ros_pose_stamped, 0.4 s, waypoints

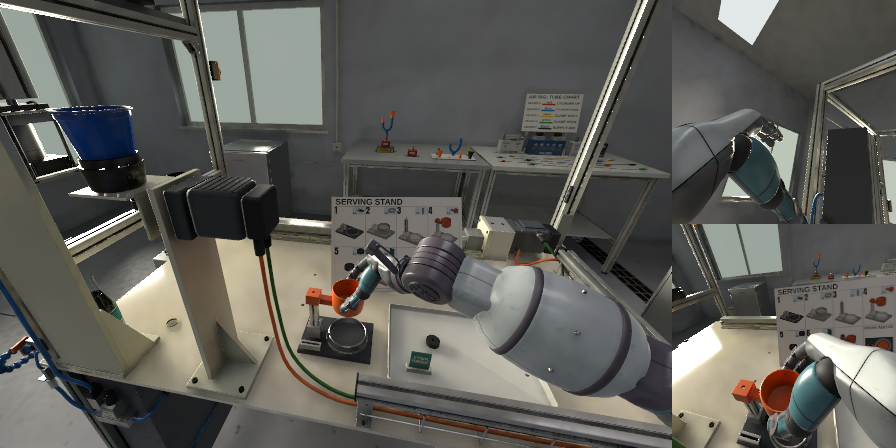R 733 71 162, 0 60 -80, 100 -3 -3, 69, tips 21 13 153, 30 103 155, 5 102 155. L 294 620 769, 93 27 -25, 0 -68 -73, 119, tips 21 14 152, 30 -130 154, 6 -130 154. Base. Head 10 27. Camera 230 16 599, 88 15 -45, 17 -98 0
right_pose: {position: {x: 0.7332, y: 0.0709, z: 0.1617}, orientation: {x: -0.685, y: -0.656, z: -0.218, w: 0.230}}
right_gripper: {position: 0.0691}
right_thumb: {thumb_x: 0.0209, thumb_y: 0.0130, thumb_z: 0.1533}
right_index: {index_x: 0.0297, index_y: 0.1028, index_z: 0.1545}
right_middle: {middle_x: 0.0052, middle_y: 0.1022, middle_z: 0.1545}
left_pose: {position: {x: 0.2942, y: 0.6196, z: 0.7690}, orientation: {x: -0.760, y: 0.224, z: -0.515, w: 0.328}}
left_gripper: {position: 0.1190}
left_thumb: {thumb_x: 0.0214, thumb_y: 0.0135, thumb_z: 0.1519}
left_index: {index_x: 0.0299, index_y: -0.1296, index_z: 0.1536}
left_middle: {middle_x: 0.0058, middle_y: -0.1301, middle_z: 0.1545}
base: {forward: 0.0000, left: 0.0000, turn_left: 0.000}
head: {pan: 0.174, tilt: 0.472}

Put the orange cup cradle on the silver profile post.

right_pose: {position: {x: 0.7337, y: 0.0687, z: 0.1533}, orientation: {x: -0.685, y: -0.656, z: -0.218, w: 0.230}}
right_gripper: {position: 0.0543}
right_thumb: {thumb_x: 0.0224, thumb_y: 0.0377, thumb_z: 0.1503}
right_index: {index_x: 0.0293, index_y: 0.0862, index_z: 0.1527}
right_middle: {middle_x: 0.0055, middle_y: 0.0938, middle_z: 0.1534}
left_pose: {position: {x: 0.2941, y: 0.6196, z: 0.7690}, orientation: {x: -0.759, y: 0.224, z: -0.515, w: 0.328}}
left_index: {index_x: 0.0299, index_y: -0.1295, index_z: 0.1536}
base: {forward: -0.0001, left: 0.0002, turn_left: 0.000}
